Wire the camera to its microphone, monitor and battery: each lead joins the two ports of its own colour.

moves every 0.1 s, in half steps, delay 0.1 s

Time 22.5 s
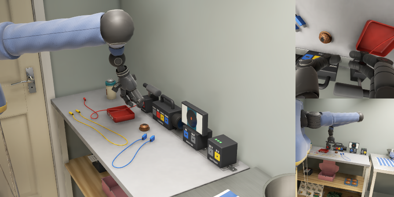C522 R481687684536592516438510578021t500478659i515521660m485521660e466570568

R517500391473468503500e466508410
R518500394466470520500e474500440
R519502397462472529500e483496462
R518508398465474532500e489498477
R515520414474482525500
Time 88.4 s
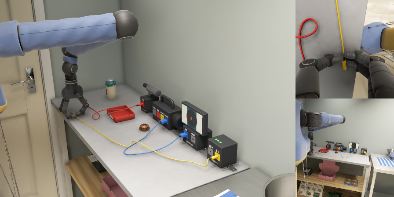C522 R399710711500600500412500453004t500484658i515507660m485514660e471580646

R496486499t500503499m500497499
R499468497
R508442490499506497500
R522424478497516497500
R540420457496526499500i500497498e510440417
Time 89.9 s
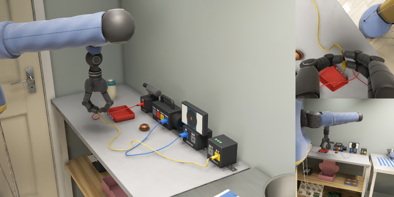C522 R439689671500600500408500539002t500485658i515506660m485513660e467569571

R578498421499556497500e463520394
R584498430501556492500e463522405
R589498444503554484500e467518425
R595498472497550473500m500497499
R596498504485546465500
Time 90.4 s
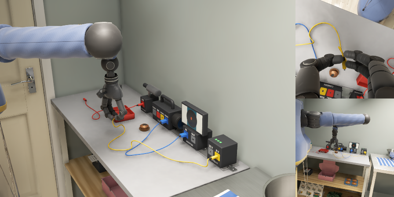C522 R462689653506600501439503579002t500485658i515506660m485513660e459573551

R587498530476538471500
R568500541472528482500
R554502540474522491500e538458647
R550504539475520493500t500503498e528438658
R555520538478520497500e518438661
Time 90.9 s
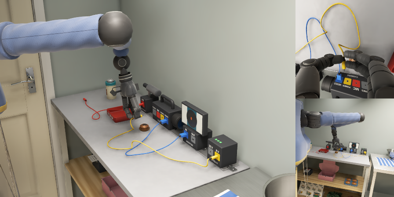C522 R482690658519595477466529590002t500485658i515506660m485512659e469562585

R556538539482516498500e513468646
R550540532491510497500i500497498e509500596
R535532521t500504498i500496498e506516549
R514516507m500497499e504516514
Rt500505498i500496498
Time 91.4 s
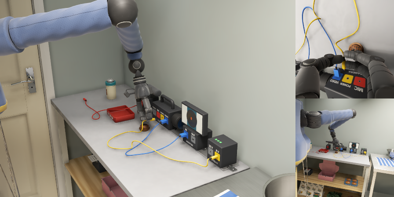C522 R495699665517592464476539589001t500485658i515505660m485512660e471559607

Ri500496498m500496498
Rt500506497i500495498
Rt500506497m500495498
Rt500507496i500494497
Rm500494498
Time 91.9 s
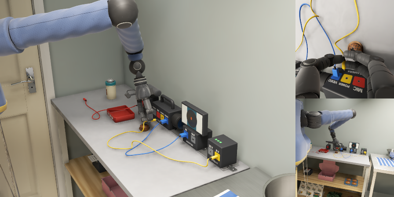C522 R494699666518592465476538589000t500486659i515505660m485512659e472559607

R497496501t500508496
Ri500494497
hold
Ri500493496m500494497
hold
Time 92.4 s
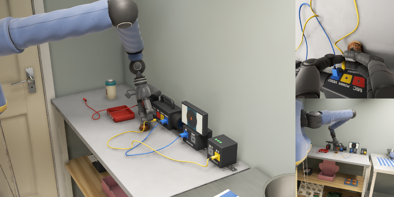C522 R495699666518592465476538589000t500486659i515505660m485511660e471559607

R498498499500498500500
R502496501497492501500
R505496504497486501500
R506496506499484502500
R507496505499486502500
R509494503499488502500
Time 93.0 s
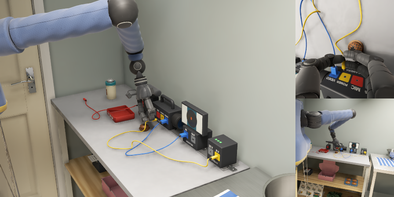C522 R496699667520592466467539586000t500486659i515505660m485511660e471559607

R509494505500490500500
R509496505500492500500
R506496506
R506496506
R506496506
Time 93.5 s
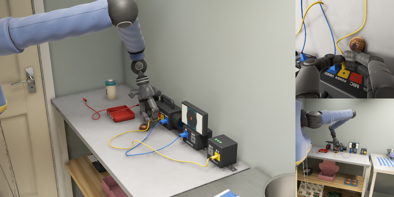C522 R499698668521592467461539584000t500486659i515505660m485511660e471559608

R507498505
R507498505
R504496506
R504496506t500508495
R506496506
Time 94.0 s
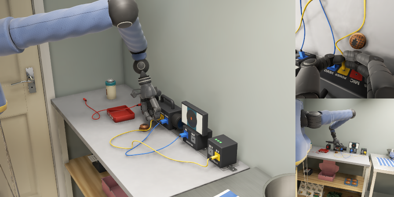C522 R501698669521592467461539584000t500486659i515504660m485511660e472559609

R508496507
R510496508
R498498499
hold
hold
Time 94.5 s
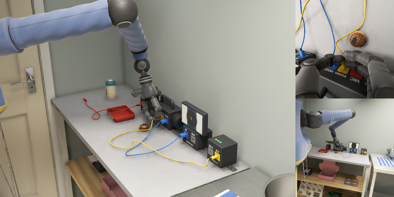C522 R502698669522592467461539584000t500486659i515504660m485511660e472560609

hold
hold
hold
R497496501
R499496502
R502496505
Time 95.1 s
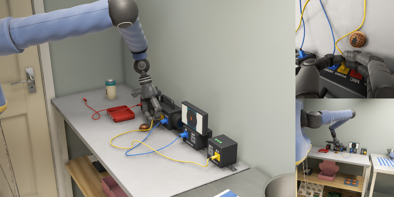C522 R502698669521592467461539583000t500486659i515504660m485511660e472560609

R506496506
R508496507501502498500
R512498508
R514498509
R515496512
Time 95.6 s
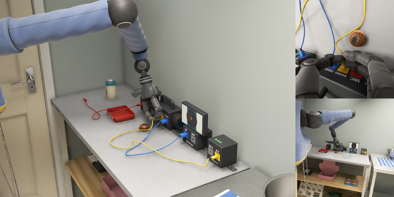C522 R503698670522592467462539584000t500486659i515504660m485511660e472560610

R512496508
R515496512
R519498513
R497498501
hold
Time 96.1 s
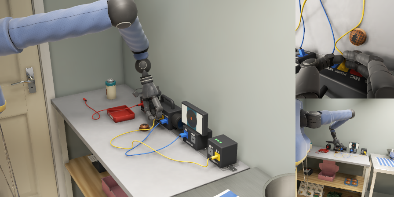C522 R503698670522592467462539584000t500486659i515504660m485512660e472561610

hold
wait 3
R499496502
R497496501
hold
R496496501
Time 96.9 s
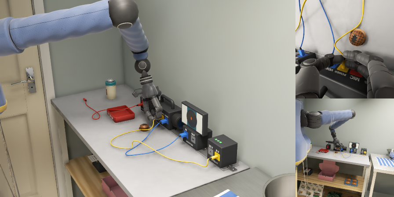C522 R503698670522592467462539584000t500486659i515504660m485511659e472560610

hold
hold
Rt500505497i500496498m500496499
Rt500505498i500497499m500497499
hold
R496496499
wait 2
Rt500504497i500498498m500498499
Rt500500499i500504499m500501500
Rt500496499i500511499m500505500
Rt500495499i500513499m500506500
